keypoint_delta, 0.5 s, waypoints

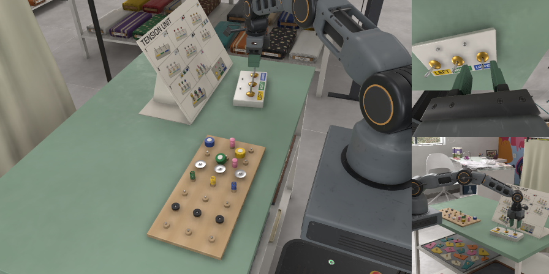R 145 609 1164, 0 100 0, 19 0 98, 38. Base. Camera 701, -3 63 77, 100 4 0

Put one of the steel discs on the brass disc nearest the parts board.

R435471343499500499498500499 B500500500
